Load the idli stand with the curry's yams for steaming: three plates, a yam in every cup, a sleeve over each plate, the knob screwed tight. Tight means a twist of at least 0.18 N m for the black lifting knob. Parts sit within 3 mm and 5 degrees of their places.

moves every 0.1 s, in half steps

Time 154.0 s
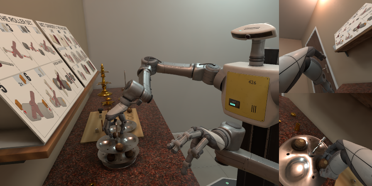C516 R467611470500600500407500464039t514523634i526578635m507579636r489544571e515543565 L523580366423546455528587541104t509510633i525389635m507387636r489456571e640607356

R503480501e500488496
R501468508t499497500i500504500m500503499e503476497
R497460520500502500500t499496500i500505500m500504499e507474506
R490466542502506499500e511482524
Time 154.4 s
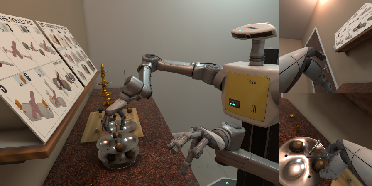C516 R466605473500600500407500464045t514520634i526582635m507582635r489544571e517539566 L523580365423546455528587541104t509510633i525389635m507387636r489456571e641607356

R483478568500512500500m500502500
R476492599500516500500
R470498623500520500500
R467500634500522500500e534496573
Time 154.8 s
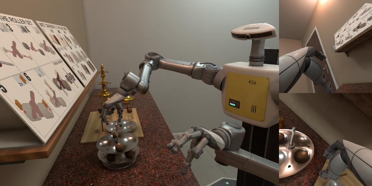C516 R460604493500600500403500476047t513519634i526583635m507583635r489544571e522538579 L523580366423546455528587541104t509510633i525389635m507387636r489456571e640607356

R470500635500522500500e540490572
R475500636500522500500
R478502639502524499500
R482504639502524499500
